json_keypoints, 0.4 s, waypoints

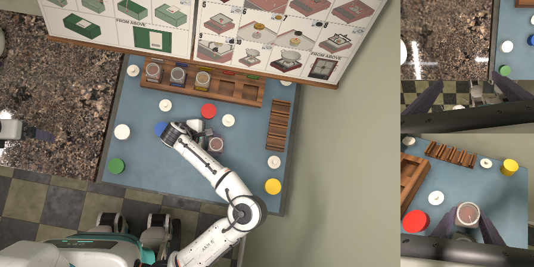R 454 -392 73, -1 -53 -85, -100 1 1, 56. L 440 175 279, 0 0 -100, 0 -100 0, 128. Base. Camera 332 -328 1158, 15 0 -99, 2 -100 1
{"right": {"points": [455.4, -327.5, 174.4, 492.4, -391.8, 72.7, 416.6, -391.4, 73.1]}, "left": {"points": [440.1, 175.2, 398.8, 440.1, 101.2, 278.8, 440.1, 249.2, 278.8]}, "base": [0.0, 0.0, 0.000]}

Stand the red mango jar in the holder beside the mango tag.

{"right": {"points": [461.0, -333.1, 200.7, 498.7, -393.7, 98.8, 432.8, -398.7, 98.8]}, "left": {"points": [440.0, 174.9, 398.9, 440.0, 100.9, 278.9, 440.0, 248.9, 278.9]}, "base": [0.0, -0.1, 0.000]}
